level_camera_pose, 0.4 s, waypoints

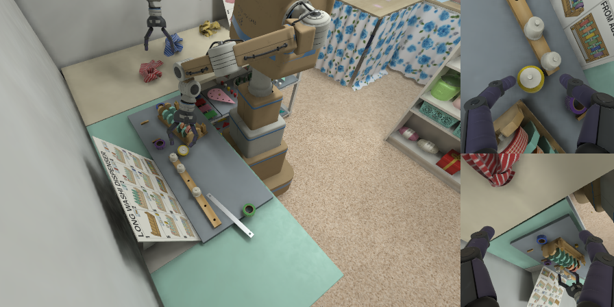R -364 666 1191, -3 94 -34, 100 0 -7, 120, tips 0 -69 147, 0 68 147. L -204 792 658, -20 85 -49, -95 -29 -11, 61, tips 0 39 146, 0 -38 146. Base. Camera 1675, 0 80 61, 100 0 0
R409667548497594466600500493120t500500500i500500500 L449698414480585451405471489061t500500500i500500500 B500500500

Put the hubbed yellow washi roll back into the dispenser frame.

R409667548497594466600500493121 L449706414480585451405471489059t500498500i500502500
